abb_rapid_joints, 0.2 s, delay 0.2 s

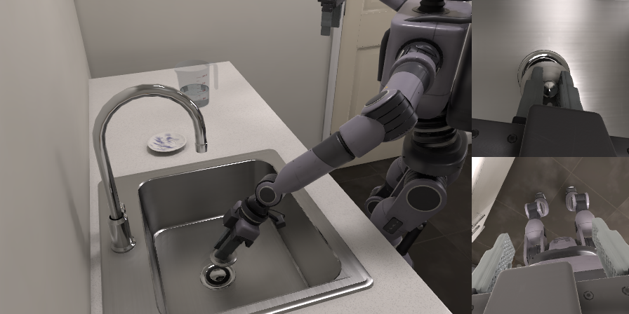R joints 114 7 -75 89 -65 107 -91, 341 3 1183, 0 0 -100, 0 -100 0, 94. L joints 20 94 -62 77 -95 17 -149, 359 716 826, 48 31 -82, 56 -83 1, 19. Torso joints 392. Camera -22 1322 1549, 41 -74 -54, -88 -47 -3
T_ROB_R: MoveAbsJ [114.2,7.2,-74.7,89.4,-65.1,107.1,-90.8], vmax, fine, tool0;
T_ROB_R: g_MoveTo 94.0;
T_ROB_L: MoveAbsJ [20.0,93.8,-62.3,76.7,-95.5,17.3,-149.0], vmax, fine, tool0;
T_ROB_L: g_MoveTo 19.1;
Set_torso [391.8];

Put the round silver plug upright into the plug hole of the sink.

T_ROB_R: MoveAbsJ [114.2,7.2,-74.7,89.3,-65.1,107.1,-90.8], vmax, fine, tool0;
T_ROB_L: MoveAbsJ [19.4,91.3,-62.5,74.0,-98.1,16.7,-146.8], vmax, fine, tool0;
T_ROB_L: g_MoveTo 0.0;
